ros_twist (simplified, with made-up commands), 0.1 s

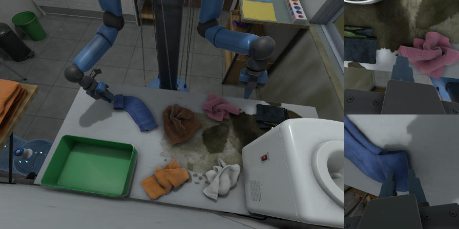R 403 -234 799, -6 44 -90, 13 -89 -45, 24. L 375 432 953, 18 17 -97, -15 -97 -20, 0. Base. Camera 823 145 1540, -45 -5 -89, -14 99 2

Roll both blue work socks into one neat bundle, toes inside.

right_twist: {linear: {x: -0.021, y: 0.004, z: -0.052}, angular: {x: 0.08, y: 0.04, z: 0.15}}
right_gripper: {position: 0.021}
left_twist: {linear: {x: 0.000, y: 0.000, z: 0.000}, angular: {x: 0.00, y: 0.00, z: 0.00}}
left_gripper: {position: 0.000}
cmd_vel: {linear: {x: 0.000, y: 0.000}, angular: {z: 0.00}}
